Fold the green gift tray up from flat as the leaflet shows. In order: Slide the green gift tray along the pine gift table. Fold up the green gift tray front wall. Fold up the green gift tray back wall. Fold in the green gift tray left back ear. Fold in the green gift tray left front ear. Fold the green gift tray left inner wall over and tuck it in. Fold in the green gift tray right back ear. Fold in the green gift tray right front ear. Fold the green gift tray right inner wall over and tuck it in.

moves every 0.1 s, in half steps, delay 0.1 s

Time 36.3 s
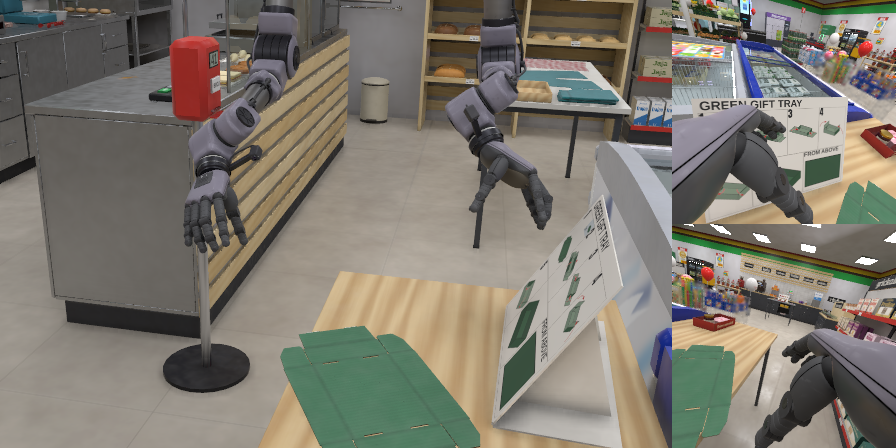C520 R458623554535586462477468408096t515488623i526605624m505606625r484606622l460602603e468559666 L580607557479573435403494525096t515512623i526395624m505394625r484394622l460398603e593560672

hold
R511488483499492502500 L498486484492504497500
R530468457496480507500 L498466463479508491500
R541452441493472510500 L494452446473512487500
R542448442492470509500 L491450447471514486500
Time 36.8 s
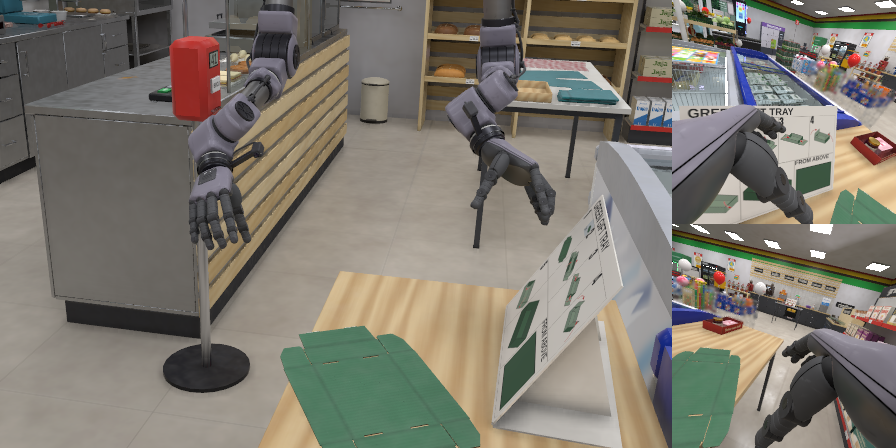C520 R464617547535586464491465407096t515488623i526605624m505606625r484606622l460602603e469557659 L579600550479566428405503531096t515512623i526395624m505394625r484394622l460398603e592561670

R542446446492470509500 L488448452471516486500
R541444451490470508500 L486448455472516484500
R540444452488470507500 L482446458472516484500
R537442457487470509500 L477448462474518485500
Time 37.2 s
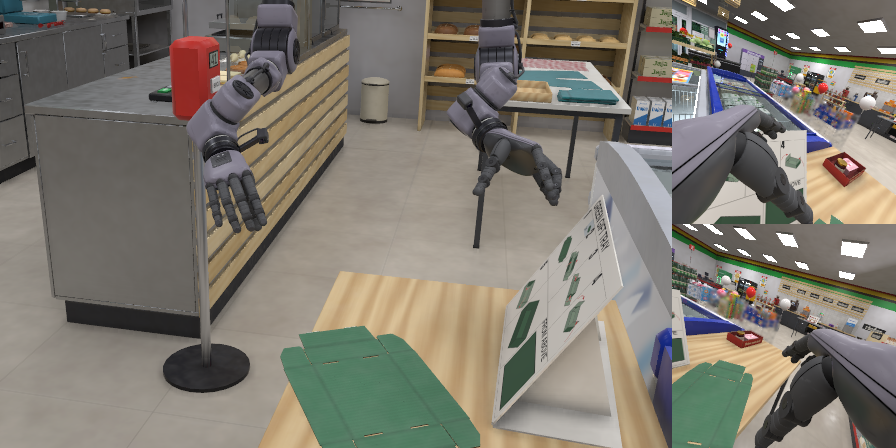C520 R473605536538586466514458410096t515488623i526605624m505606625r484606622l460602603e469553649 L576589539476553418411521540096t515512623i526395624m505394625r484394622l460398603e590561667

R539440458487470509500 L476448463475520484500
R538442463486472507500 L474448467475518484500
R539440466484472506500 L469450471475520484500
R537438469483472508500 L467452474476522482500
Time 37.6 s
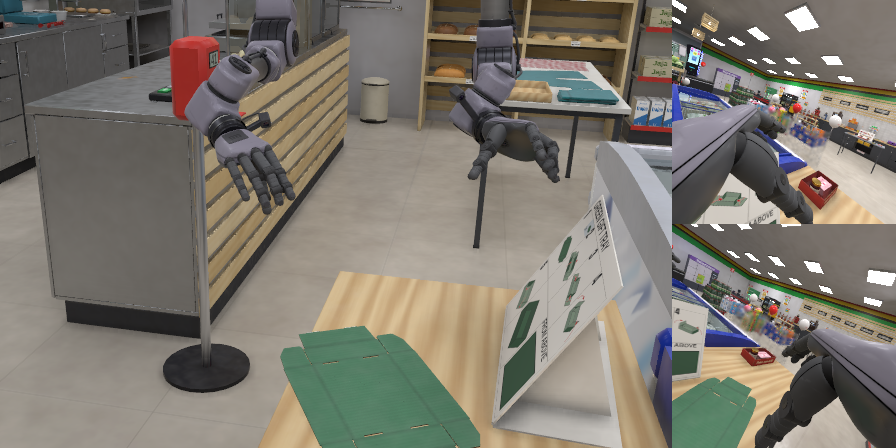C520 R481592527540585465536450421096t515488623i526605624m505606625r484606622l460602603e469547639 L570577532470540414421540547096t515512623i526395624m505394625r484394622l460398603e588561663

R536438471483474508500 L467452477479522481500
R533438474483474508500 L464456482480522483500
R532438476483474508500 L460462484480522483500
R531438477481474507500 L460464484481522481500
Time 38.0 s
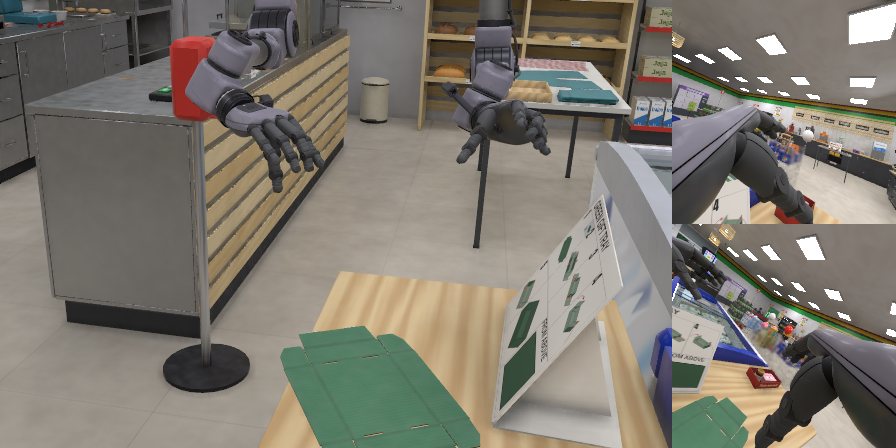C520 R489579521542583462554444437096t515488623i526605624m505606625r484606622l460602603e470541631 L561567527460532414436558551096t515512623i526395624m505394625r484394622l460398603e586561660

R524454485486482503500 L460466488484522480500
R512480493494492501500 L458468492484524480500
L457472493485524479500
L456478495488524478500
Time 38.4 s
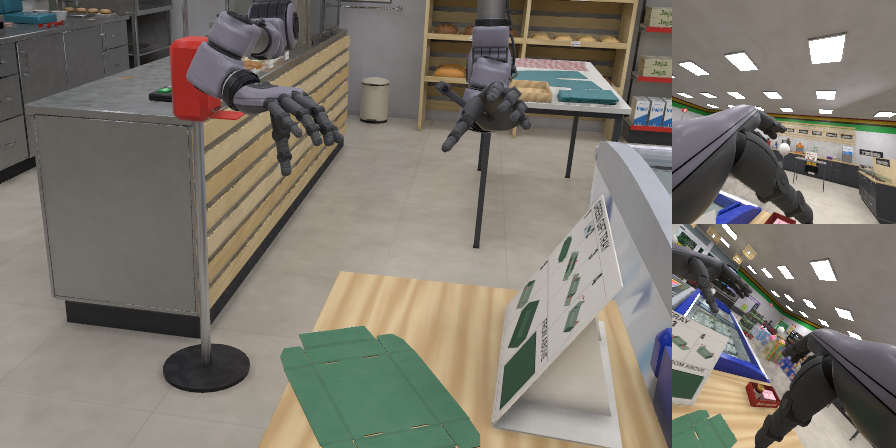C520 R493573519543581460560441445096t515488623i526605624m505606625r484606622l460602603e470539628 L552560525450529418456573553096t515512623i526395624m505394625r484394622l460398603e584561656

L458482499488524478500
L458486499491526477500
L458492502492526476500
L460496503495524475500
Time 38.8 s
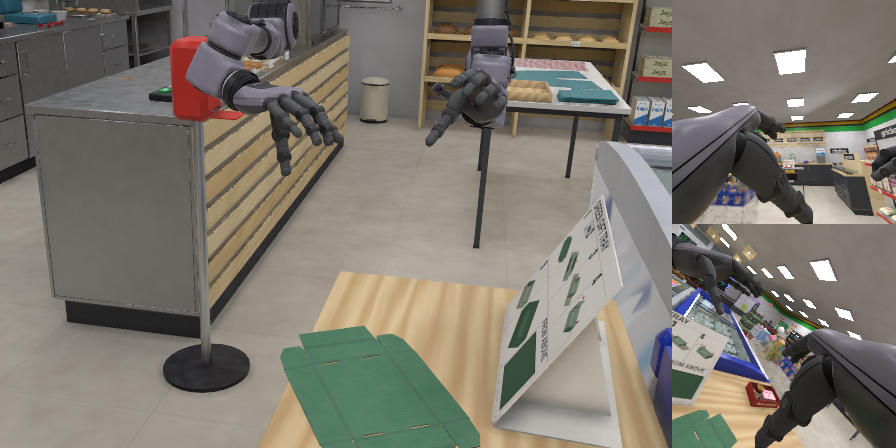C520 R492573519543581460560441445096t515488623i526605624m505606625r484606622l460602603e470539628 L542557525441533426480582553096t515512623i526395624m505394625r484394622l460398603e583560653

L462500504496524473500
L463504505497524475500
L467508507497522475500
L470512509498522473500
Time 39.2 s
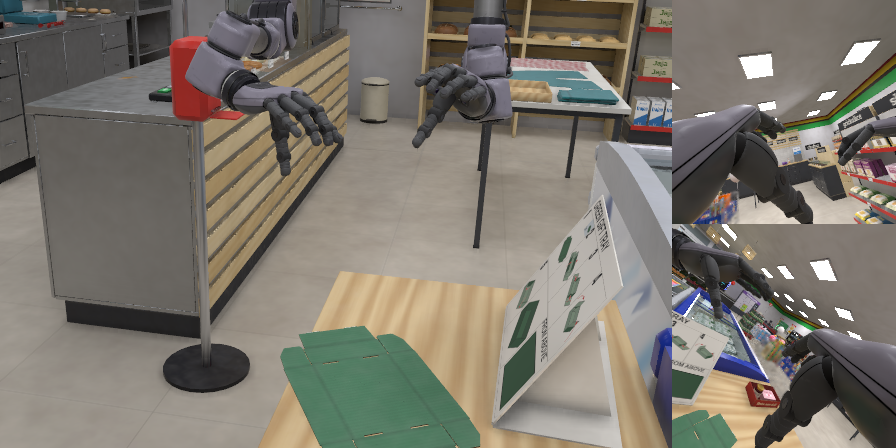C520 R492573519543581460560441445096t515488623i526605624m505606625r484606622l460602603e470539628 L534559527437544436506585552096t515512623i526395624m505394625r484394622l460398603e580560649

L476514508501522472500
L478518508504522472500
L482522510504520472500
L486524510505520470500
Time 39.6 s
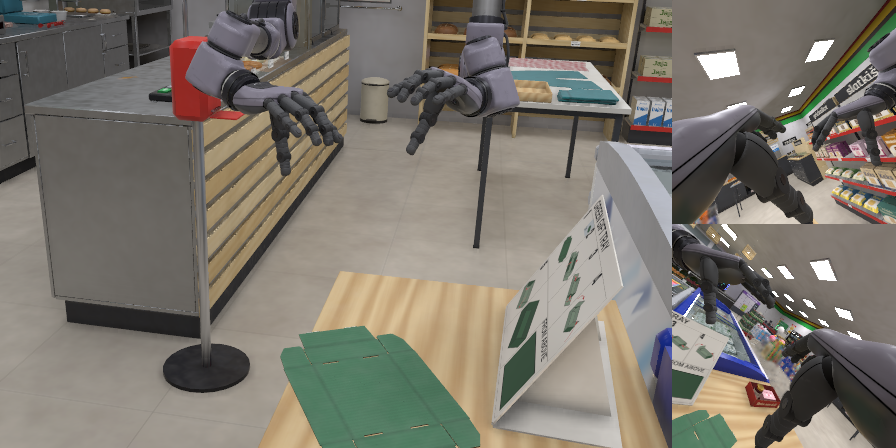C520 R492573519543581460560441445096t515488623i526605624m505606625r484606622l460602603e470539628 L529563529438558447532580550096t515512623i526395624m505394625r484394622l460398603e578559645

L492526509508518469500
L495526511510516470500
L500526512510516470500
L504528512511514469500
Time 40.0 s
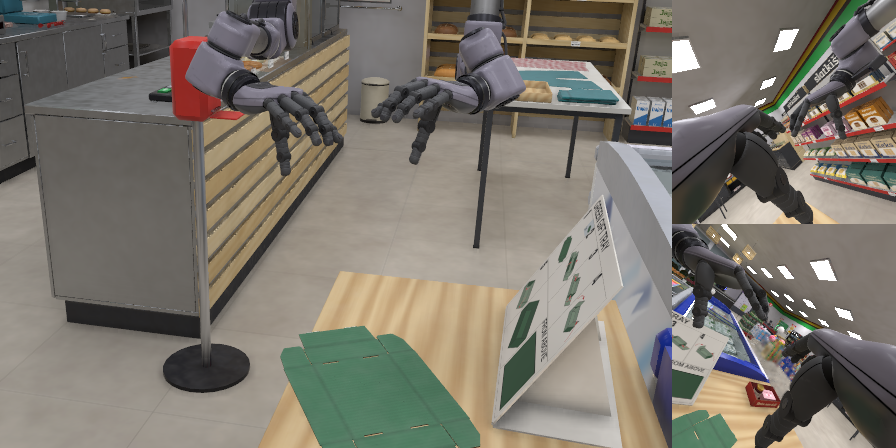C520 R492573519543581460560441445096t515488623i526605624m505606625r484606622l460602603e470539628 L528569532447574459555567549096t515512623i526395624m505394625r484394622l460398603e576558642

L505520508510510478500
L502508504504504491500
hold
hold
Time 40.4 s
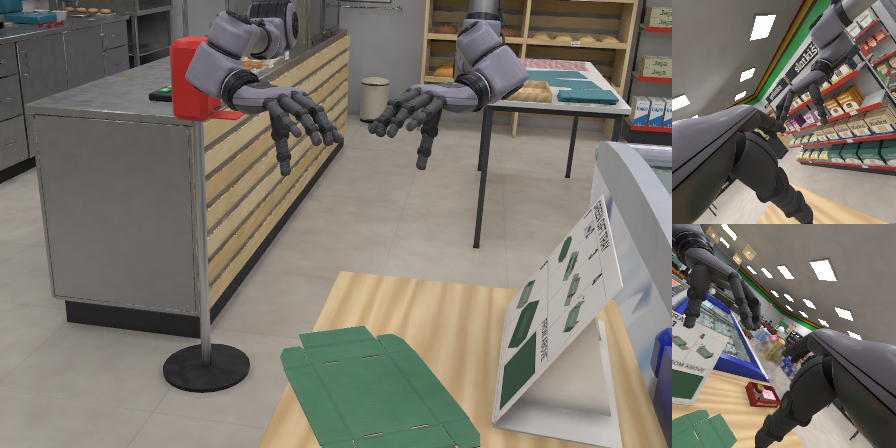C520 R492573519543581460560441445096t515488623i526605624m505606625r484606622l460602603e470539628 L529573533453581464564559549096t515512623i526395624m505394625r484394622l460398603e575557640

hold
Lt507496501i500497499m500499500
Lt537473501i501491496m500491499r500496499l500499500
Lt557443487i503475486m500478495r499486495l499495497
Lt548420466i504468477m500462483r497472485l498490493
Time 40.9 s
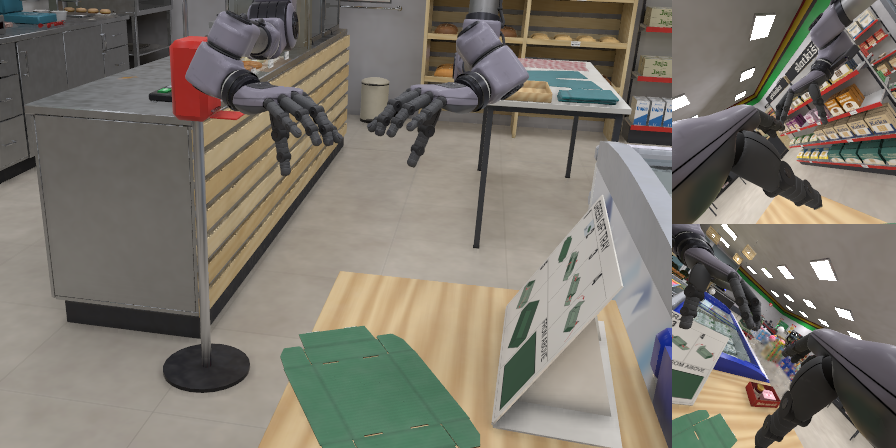C520 R492573519543581460560441445096t515488623i526605624m505606625r484606622l460602603e470539628 L529572533453581464564559549087t555485623i527384620m505382624r483388620l460397603e575557640

Lt508415454i503472476m500466480r497470480l496483485
Lt484442466i502486486m500480484l496484484
Lt481472484i500496496m500492492r499491492l499493493
Lt489492497i500501501m500499499l499497497
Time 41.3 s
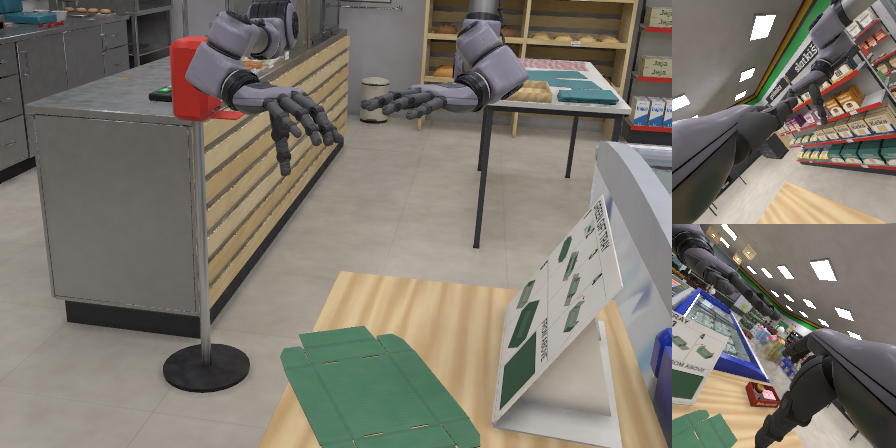C520 R492573519543581460560441445096t515488623i526605624m505606625r484606622l460602603e470539628 L529572533453581464564559549032t563401577i530360601m505348603r480358600l457381590e575557640

Lt495506506i497525519m500521515r501511509l500501501
Lt492521512i494559528m500575519r505555521l505523513
Lt482535511i492579519m500600483r508592496l514564508
Lt470543501i494564504m500576454r507582456l515573478
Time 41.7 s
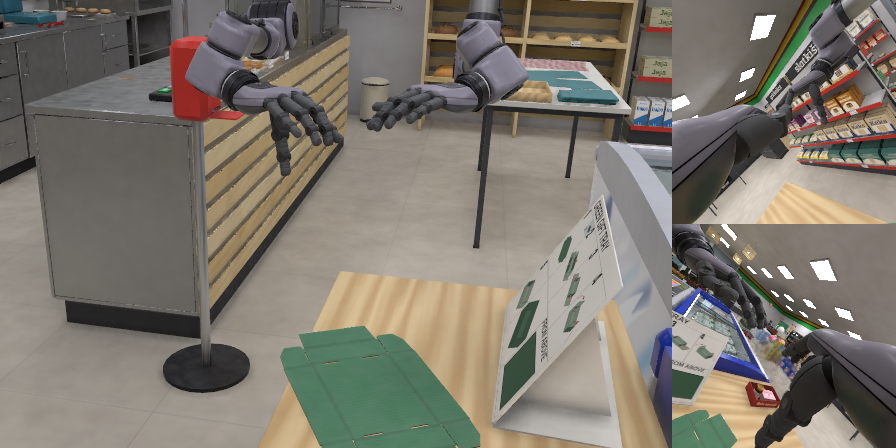C520 R492573519543581460560441445096t515488623i526605624m505606625r484606622l460602603e470539628 L529572533453581464564559549000t551419587i524417629m505427619r486418619l464413605e575557640

Lt471536493m500530456r503542449l509549456
Lt483520494m500505481l503517468
Lt492509495i500499500m500501495r500501492
Lt492505494i500496501r500500497l500500495
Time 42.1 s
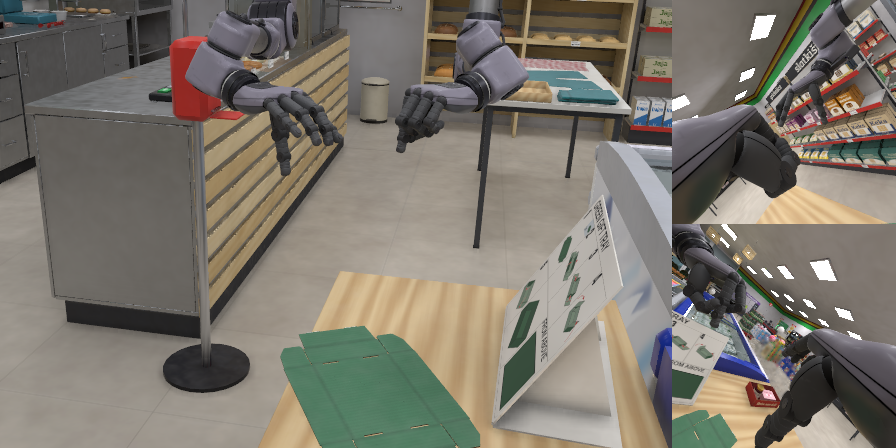C520 R492573519543581460560441445096t515488623i526605624m505606625r484606622l460602603e470539628 L529572533453581464564559549000t530452587i520461621m505457575r489460568l473463563e575557640

Rt507504501i500503499m500501500 Lt492503494i501494502m500500499
Rt537527501i501509496m500509499r500504499 Lt493504496i501491504
Rt557557487i503525486m500522495r499514495l499505497 Lt493503495i501489505
Rt548581466i504532477m500538483r497528485l498510493 Lt493504496i501488505
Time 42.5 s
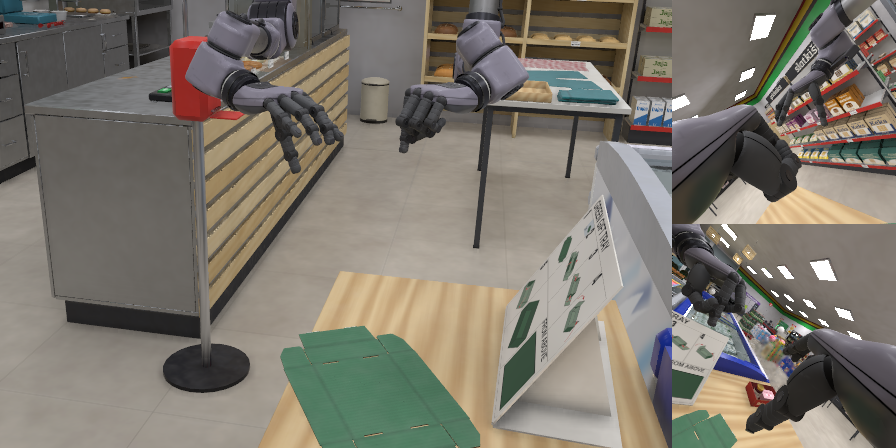C520 R492573519543581460560441445087t555515623i527616620m505618624r483612620l460603602e470539628 L529572533453581464564559549000t530455586i519465619m505457574r489460566l473462560e575557640

Rt508585454i503528476m500534480r497530480l496516486 Lt494504496i501488505
Rt484558466i502514486m500520484l496516484 Lt494504496i501488505
Ri500504496m500508492r499509492l498507493 Li501487506
Rt488508497i500499501m500501499l499503497 Lt494503497i501486506
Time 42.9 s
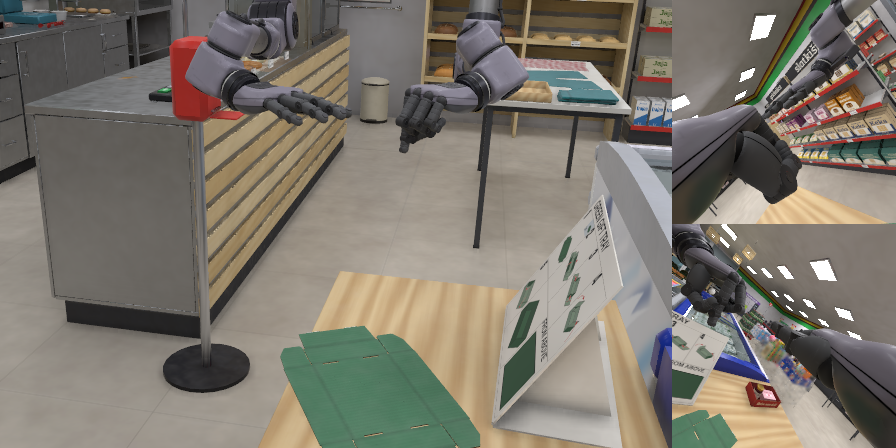C520 R492573519543581460560441445032t563599577i530640601m505652603r480642600l456619589e470539628 L529572533453581464564559549000t530456585i519466619m505457574r489460566l473462560e575557640

Rt495494506i497475519m500474518r501489509l500499501 Lt495504496i501486506
Rt492479512i494441528m500427520r505447521l505476513 Li501486505
Rt483465511i492421519m500402484r508409498l514436508 Lt495504497i501486506
Rt471457501i494436504m500427453r507417457l515427478 Lt495505496i501485506
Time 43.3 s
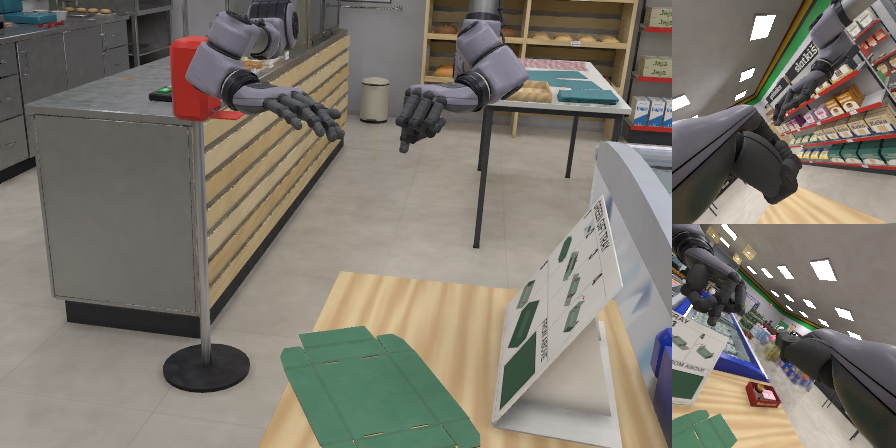C520 R492573519543581460560441445000t551581587i524583629m505574620r486583619l464586604e470539628 L529572533453581464564559549000t530457585i519466619m505457574r489460566l473462560e575557640

Rt473465494m500469458r503457451l509451457
Rt481478493r500490472l503484465 Lt495504497
Rt491491495i500501500m500499494r500499493l500498485 Lt496503497
Rt492495494m500500496r500500495 Lt499503498i501493502
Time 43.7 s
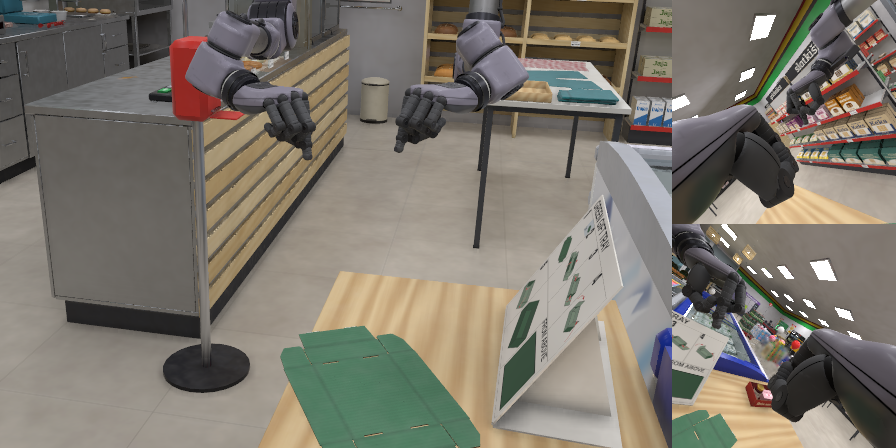C520 R492573519543581460560441445000t530548587i520538621m505544577r489539570l473538561e470539628 L529572533453581464564559549000t526459581i520455624m505457574r489460566l473462560e575557640

Rt493496496i501511504 L500502500t499502499
R500506500t493496495i501513505e502508501 L500508500t498501499e501506498
R500514500t493496496e502516501 L500514500t497500499i500496501e501516498
R501524503t494496495e502524501 L500522500i500497501e501524498
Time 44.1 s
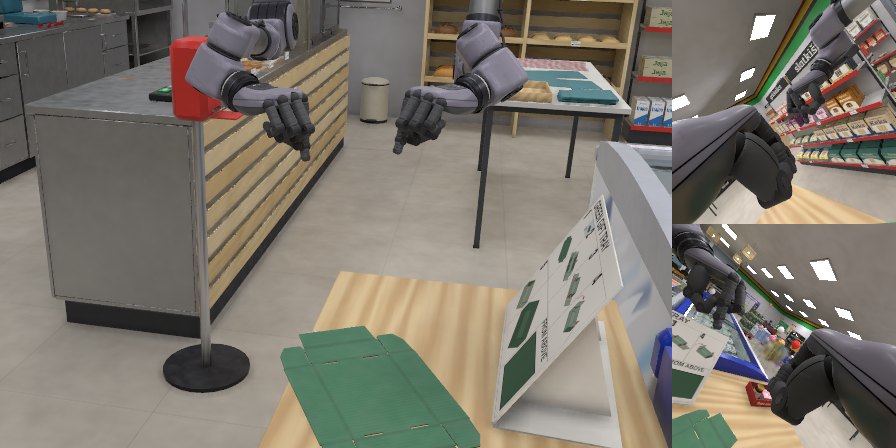C520 R492574519543581460560441445000t530546586i520536620m505544574r489540566l473538560e470540628 L529574533453581464564559549000t524458581i520454624m505457574r489460566l473462560e575559640

R500528500t494495496i501515506e500530500 L500528500t498499499e501528498
R500534500t494495496e500536500 L500534500i500497501e501536498
R500542500t494495496e500540500 L500542500t499499499i500498501e501540498
R500548500e500540500 L500548500t499499499e501540498
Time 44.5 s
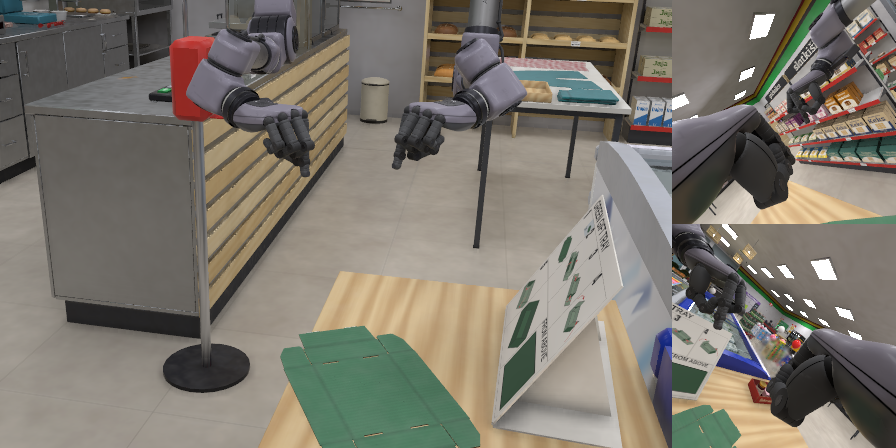C520 R492582519543581460560441445000t530544585i519536620m505544574r489540566l473538560e470548628 L529582533453581464564559549000t522458581i520453624m505457574r489460566l473462560e575566640

R500552500t495495496i501516506e498540499 L500552500e503540499
R500546500e498540499 L500546500e501542498
R500542500e500540500 L500542500t499499500i500501500e501540498
R500540500t497498497i501509503e500540500 L500540500e501540498
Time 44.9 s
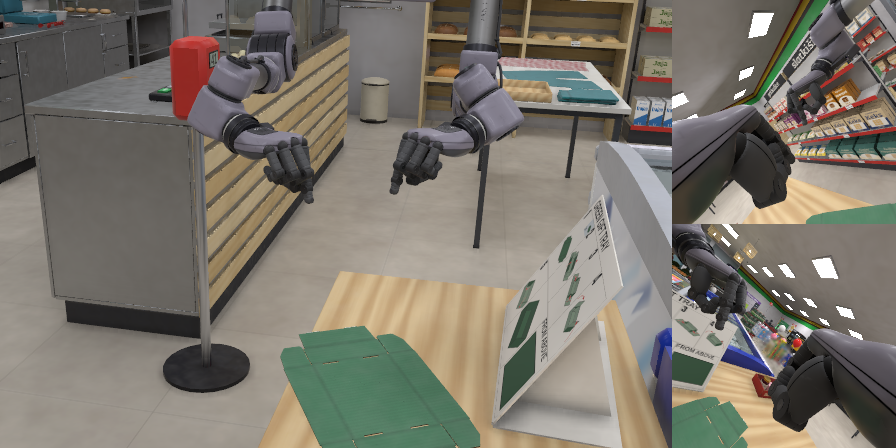C520 R493592519543581460560441445000t526541581i520547624m505544574r489540566l473538560e470556628 L529592533453581464564559549000t521457581i520452625m505457574r489460566l473462560e575575640

R500536500t498499499i500504501e500540500 L500536500t500499500e500540500
R500536500t499500499i500502500e500540500 L500538500e500540500
R500540500t498500499e500540500 L500542500e500540500
R500540500t498501499i500502501e500540500 L500540500e500540500
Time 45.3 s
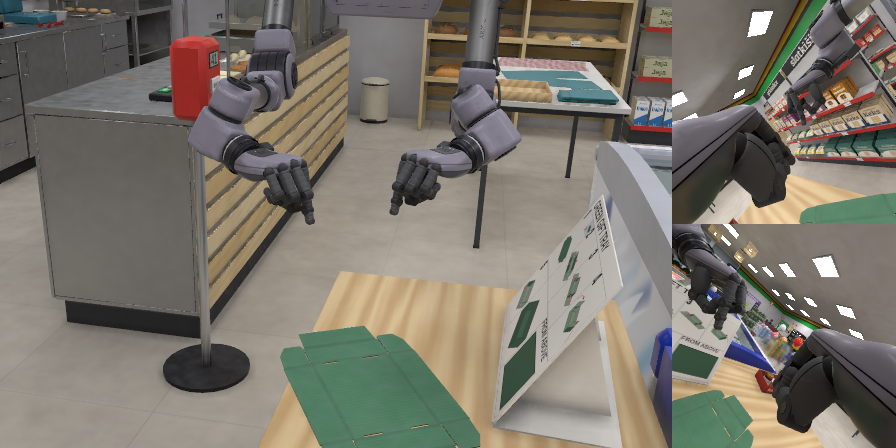C520 R492601519543581460560441445000t524542581i520546624m505544574r489540566l473538560e470565628 L529601533453581464564559549000t521456580i520454624m505457574r489460566l473462560e575584640

R500542500t498501499e500540500 L500540500e500540500
R500542500e500540500 L500540500e500540500
R500540500t499501499i500501500e500540500 L500540500e500540500
R500538500e500540500 L500540500e500540500
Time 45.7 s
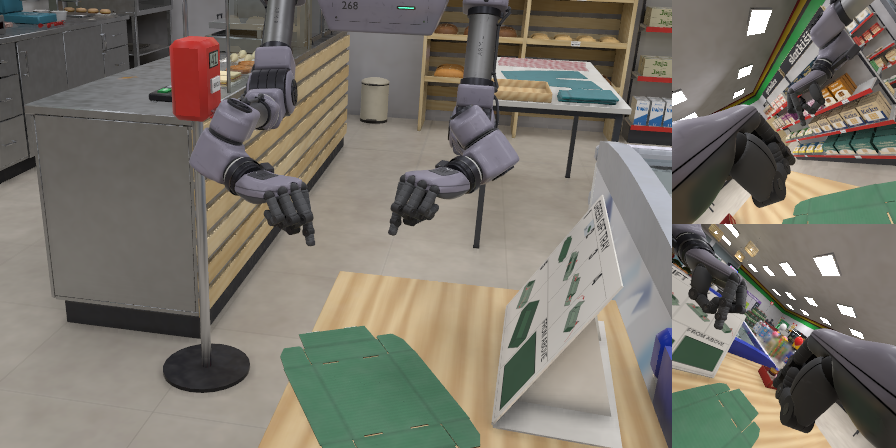C520 R492610519543581460560441445000t522543581i520547625m505544574r489540566l473538560e470574628 L529610533453581464564559549000t521456580i520454624m505457574r489460566l473462560e575592640

R500536500e500540500 L500538500e500540500
R500538500t499501500i500502501e500540500 L500538500e500540500
R500540500i500502501e500542500 L500538500e500542500
R500542500e500540500 L500542500e500542500
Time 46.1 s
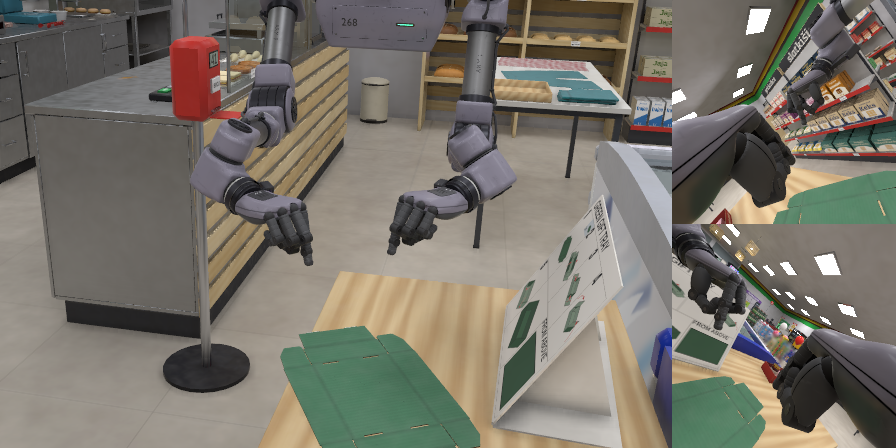C520 R492618519543581460560441445000t521543581i520546624m505544574r489540566l473538560e470583628 L529618533453581464564559549000t521456580i520454624m505457574r489460566l473462560e575601640

R500542500e500540500 L500542500e500540500
R500538500e500540500 L500538500e500540500
R500542500e500542500 L500542500e500542500
R500540500e500542500 L500540500e500542500
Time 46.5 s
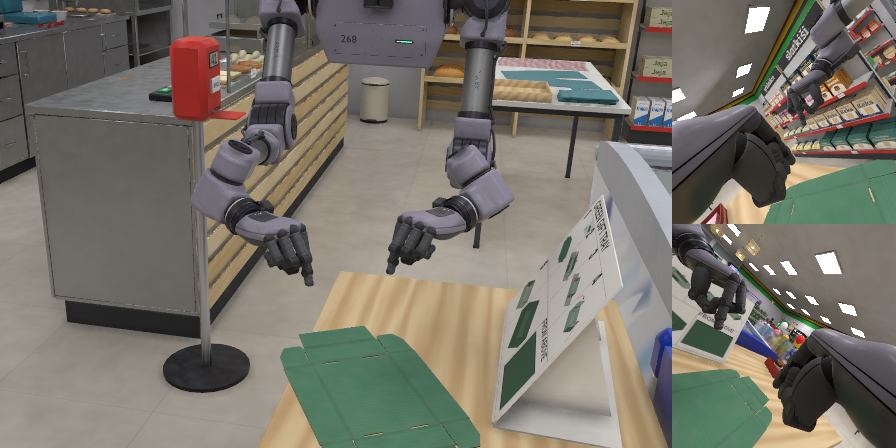C520 R492627519543581460560441445000t521544581i520547624m505544574r489540566l473538560e470592628 L529627533453581464564559549000t521456580i520454624m505457574r489460566l473462560e575610640

R500542500e500542500 L500540500e500542500
R500542500e500542500 L500542500e500542500
R500544500e500542500 L500544500e500542500
R500542500e500542500 L499542502e500542500
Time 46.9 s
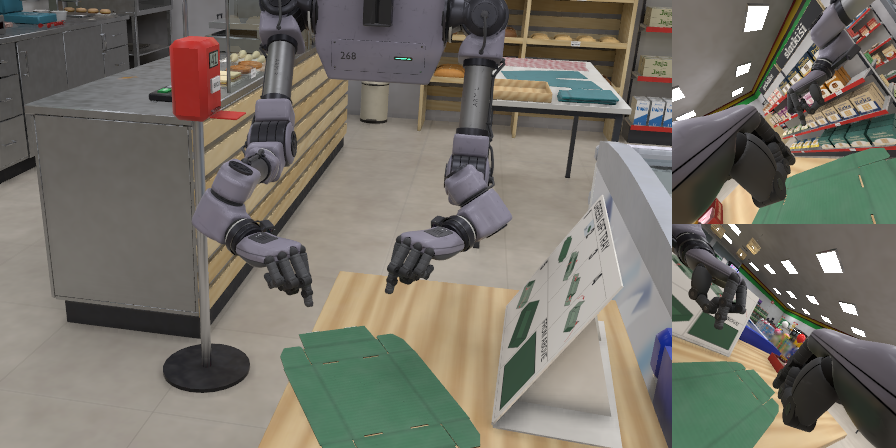C520 R492637519543581460560441445000t521544581i520547624m505544574r489540566l473538560e470601628 L529637533453581464564559549000t521456580i520454624m505457574r489460566l473462560e575619640

R500538500e500540500 L500540500e500540500
R500538500e500540500 L500540500e501540498
R500540500e500538500 L500538500e501538498
R500542500e500540500 L500540500e501540498
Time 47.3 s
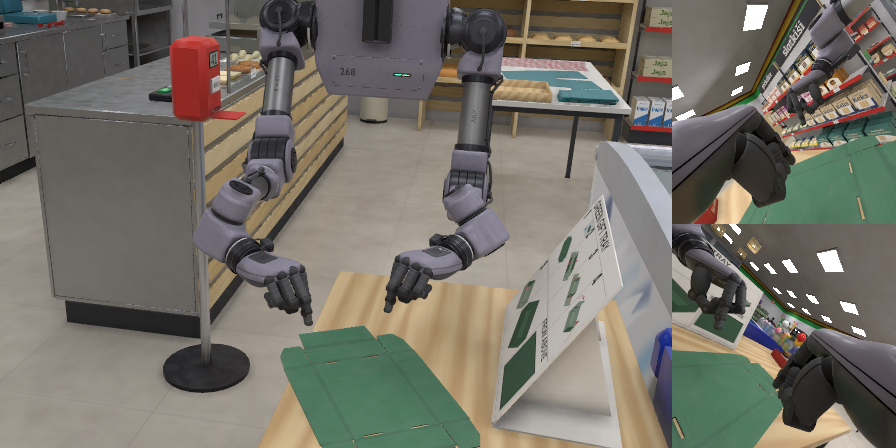C520 R493645519543581460560441445000t521544581i520547624m505544574r489540566l473538560e470609628 L529645533453581464564559549000t521456580i520454624m505457574r489460566l473462560e575628640

R500538500e500540500 L500538500e501540498
R500540500e500540500 L500540500e501540498
R500540500e500540500 L500540500e500540500
R500536500e500540500 L500538500e500540500
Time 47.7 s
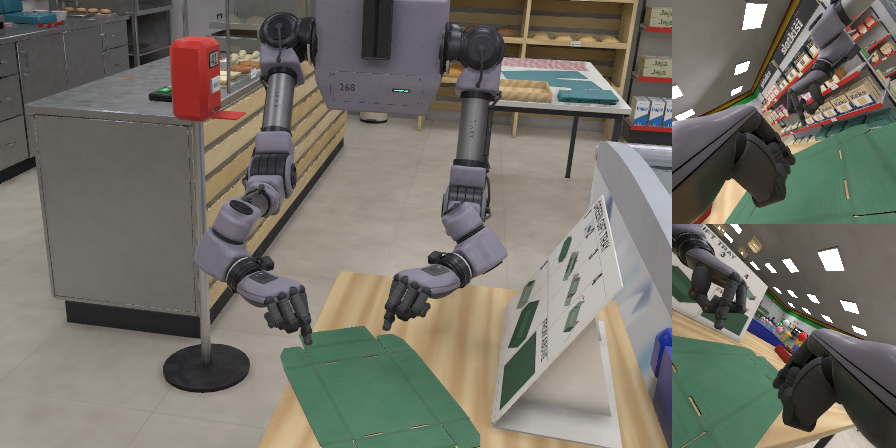C520 R493654519543581460560441445000t521544581i520547624m505544574r489540566l473538560e470618628 L529654533453581464564559549000t521456580i520454624m505457574r489460566l473462560e575637640

R500532500e502540501 L500532500e501540498
R500528500e502540501 L500526500e499538497
R500518500e502528501 L500518500e499528497
R500512500e500514500 L500512500e500514500
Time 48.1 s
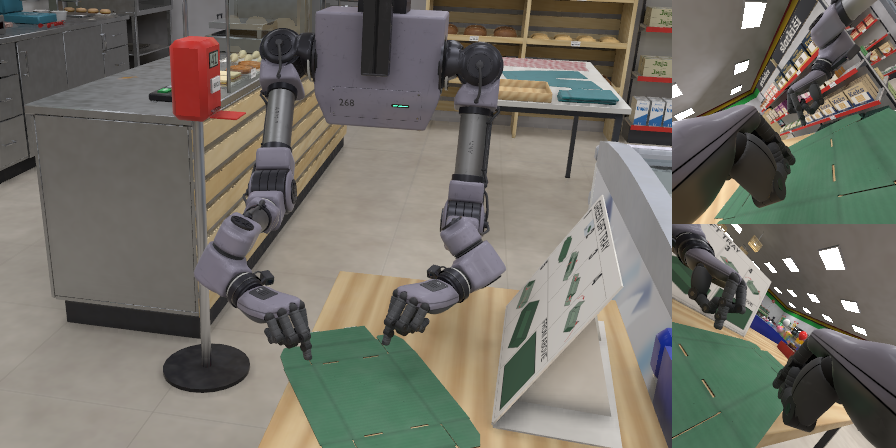C520 R492660519543581460560441445000t521544581i520547624m505544574r489540566l473538560e470626628 L529660533453581464564559549000t521456580i520454624m505457574r489460566l473462560e575645640

hold
hold
R500506500 L500508500
R498532503 L500534504
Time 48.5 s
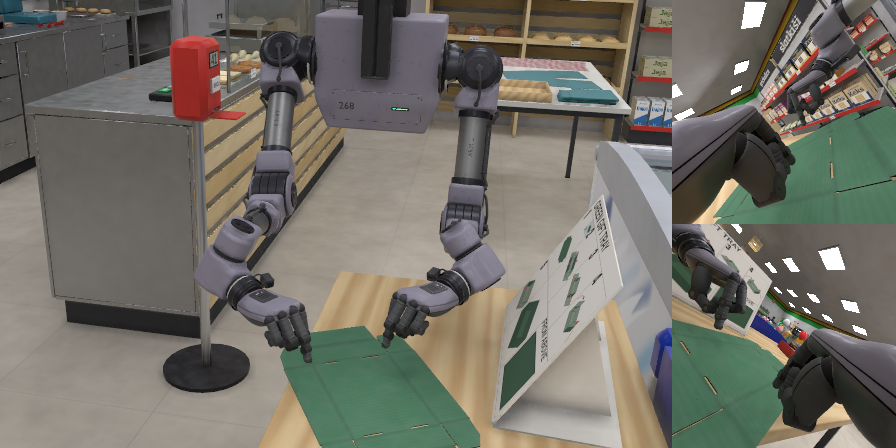C520 R493661519543581460560441445000t521544581i520547624m505544574r489540566l473538560e470627628 L529661533453581464564559549000t521456580i520454624m505457574r489460566l473462560e575645640

R498558506 L500560507
R498556506 L498556506
R500536504 L501536503
R502516511499498502500 L503516507
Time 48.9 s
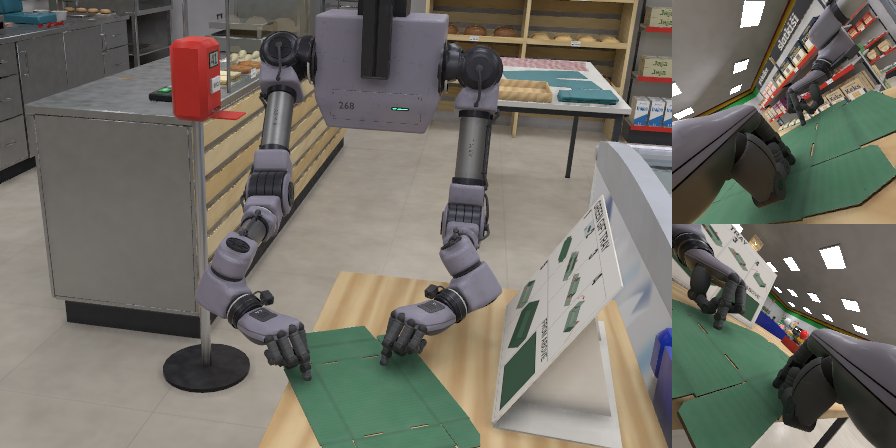C520 R492670520544580460559441446000t521544581i520547625m505544574r489540566l473538560e468625627 L529670534453580464564559549000t521456580i520454624m505457574r489460566l473462560e576645642

R504514527501494503500 L507514519
R507514540502492501500 L509514530
R508514550503492499500i500497499 L511512535503498499500
R507512555503492499500i500496498 L512512541
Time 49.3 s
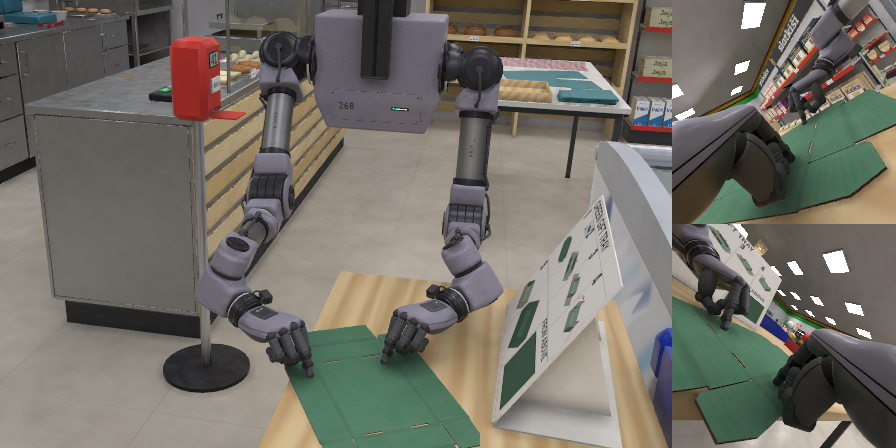C520 R493670526545581461562441449000t521544581i521551626m505544574r489540566l473538560e469630633 L530670537453580463563560549000t521456580i521450626m505457574r489460566l473462560e578647646

R510512559503490499500i500494498 L511512543
R510512561502488501500i500496499 L512512544503498499500i500504499
R509512563502488501500i499493498 L514512545
R510512566503488499500 L515512547501498498500i499506498
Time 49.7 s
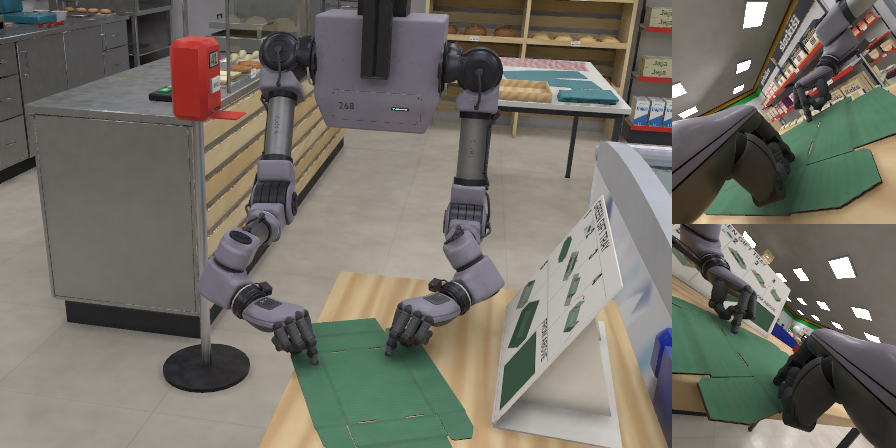C520 R494670536547581464566441453000t521544581i521551626m505544574r489540566l473538560e470636641 L533670545454580463562560551000t521456580i521448626m505457574r489460566l473462560e580648654

R513512568503486499500i499492497 L515510547
R513512568503486499500i499492497 L514510549503498499500
R514514571503486499500i499492497 L515510550503498499500i499508497
R514514571503486502500i499492497 L515510550501498498500i499509497
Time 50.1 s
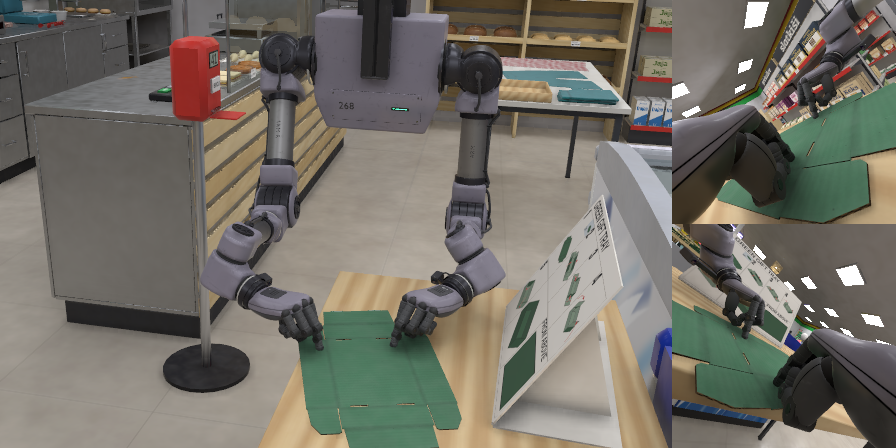C520 R497670549551580469569440460000t521544581i521550626m505544574r489540566l473538560e471641650 L536670554454580462561560552000t521456580i521449626m505457574r489460566l473462560e582649664

R514512571503486502500i499491496 L515510547501498498500i499509496
R515512569503486499500i499490496 L515510547503498499500
R515514569503486499500i499490496 L515510547503498499500
R515514569503486502500 L516512546502498497500i499510496
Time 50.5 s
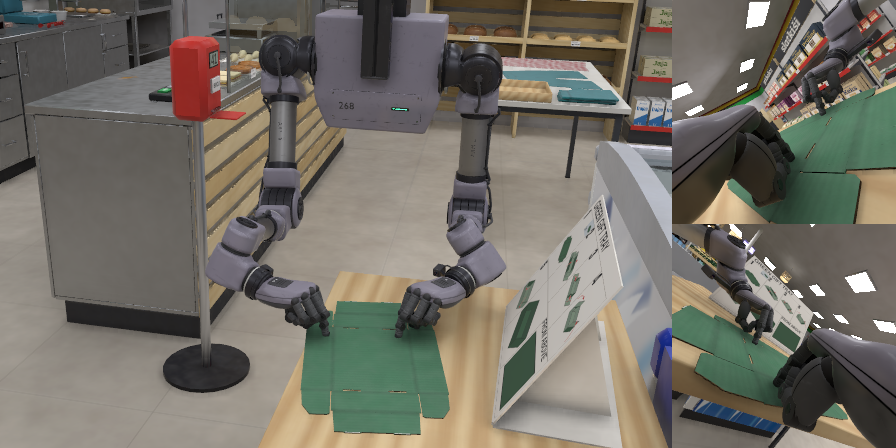C520 R500670562554580474573440466000t521544581i521549625m505544574r489540566l473538560e473645659 L538670562455580461560560553000t521456580i521449626m505457574r489460566l473462560e584649673

R515514569503488502500 L516512546502498497500i499511496
R516514567504488500500i499490496 L516512546
R515514565504488500500i499490496 L514510545503498499500
R513514561502488501500i499489496 L512510541
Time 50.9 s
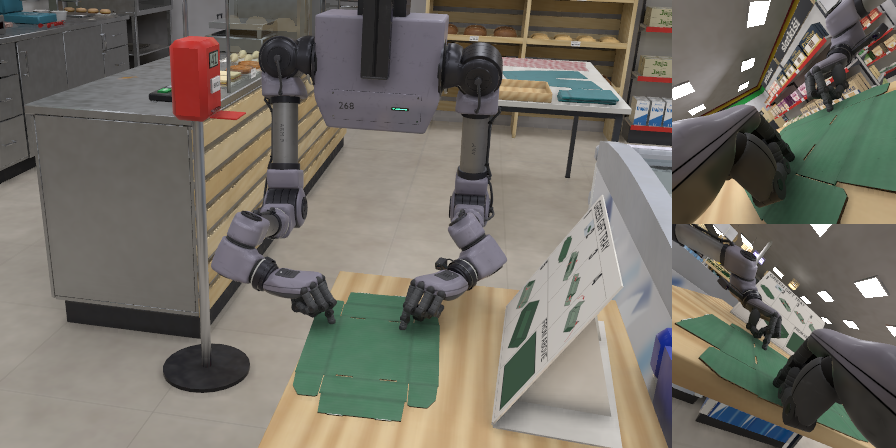C520 R503670573555580478575441472000t521544581i520548625m505544574r489540566l473538560e475647667 L541670570456580460559560554000t521456580i521449626m505457574r489460566l473462560e587648681

R513514558502488501500 L511510538501498498500i499513495
R512514555503488502500 L511510535
R512514551503490502500 L511510535501498498500i499515494
R511514545504492500500 L509512530
